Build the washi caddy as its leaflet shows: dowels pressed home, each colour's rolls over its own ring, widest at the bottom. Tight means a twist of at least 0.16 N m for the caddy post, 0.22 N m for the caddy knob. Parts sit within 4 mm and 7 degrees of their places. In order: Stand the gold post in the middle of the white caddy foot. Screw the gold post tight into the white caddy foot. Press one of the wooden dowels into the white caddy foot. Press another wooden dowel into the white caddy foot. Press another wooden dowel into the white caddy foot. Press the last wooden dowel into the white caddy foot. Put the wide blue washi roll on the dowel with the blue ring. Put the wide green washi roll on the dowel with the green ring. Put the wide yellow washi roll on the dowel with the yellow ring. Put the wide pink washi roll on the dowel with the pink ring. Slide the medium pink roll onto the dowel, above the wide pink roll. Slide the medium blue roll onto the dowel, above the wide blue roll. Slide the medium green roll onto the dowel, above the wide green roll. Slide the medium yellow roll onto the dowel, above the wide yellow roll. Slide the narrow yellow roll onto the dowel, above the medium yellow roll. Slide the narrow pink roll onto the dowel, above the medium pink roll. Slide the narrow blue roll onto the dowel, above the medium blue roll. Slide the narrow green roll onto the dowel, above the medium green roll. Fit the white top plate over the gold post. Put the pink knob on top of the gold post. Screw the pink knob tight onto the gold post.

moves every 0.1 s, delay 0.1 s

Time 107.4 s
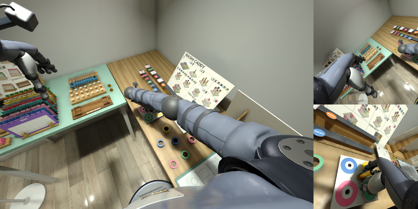C552 R493671371500600500600500507035t515522624i523572626m506571625r490540566l478540559e524593320 L426559315500600500534500406096t515512623i521394624m504394625r487393622l472396602e373538246 E480552

R501451502500488500500
R501449501500480500500
R501457500499468500500e541482519
R501466499499458499500e543480517
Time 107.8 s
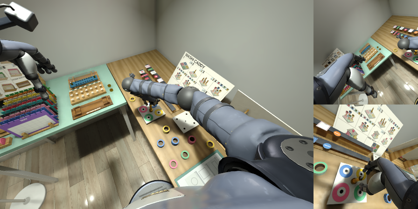C552 R493653372500600501597500524035t515522624i523572626m506571625r490540566l479539560e536589326 L426559315500600500534500406096t515512623i521394624m504394625r487393622l472396602e373538246 E480552

R501473499499455499500e545481512
R502476499499455500500e544481509
R505476498499455500500e547479506
R508473498499454500500e551476503
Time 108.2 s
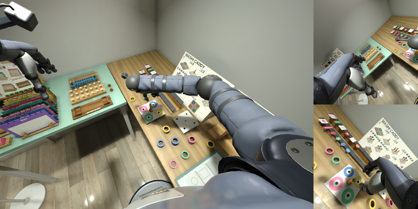C552 R494640372501600500562500579035t515522624i523572626m506571625r490540566l479539560e555580332 L426559315500600500534500406096t515512623i521394624m504394625r487393622l472396602e373538246 E480552

R511468497499454500500e553473499
R515463495499455500500e557472493
R520456494499455500500e558470487
R523450494499456501500e559468481
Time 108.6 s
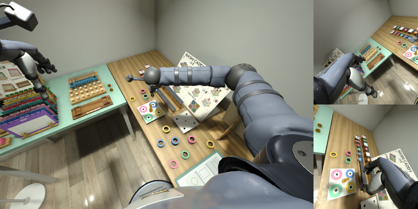C552 R499626371502600500497500600035t515522624i523572626m506571625r490540566l479539560e578569332 L426559315500600500534500406096t515512623i521394624m504394625r487393622l472396602e373538246 E480552

R526445494499458501500
R528443493499461501500
R529442493499464501500
R529442493499467502500
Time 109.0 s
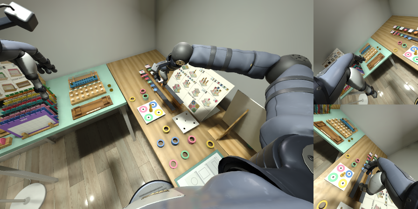C552 R510603367502600501438501578035t515522624i523572626m506571625r490540566l479539560e601556323 L426559315500600500534500406096t515512623i521394624m504394625r487393622l472396602e373538246 E480552

R529442493499471501500
R528446494499475501500
R523456495498480501500
R517467496498486500500
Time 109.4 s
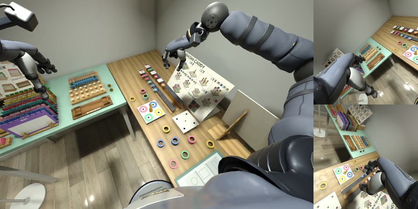C552 R524577364500600502409499541035t515522624i523572626m506571625r490540566l479539560e611550315 L426559315500600500534500406096t515512623i521394624m504394625r487393622l472396602e373538246 E480552

R511478498498491500500
R506487499499495500500
hold
R500498500
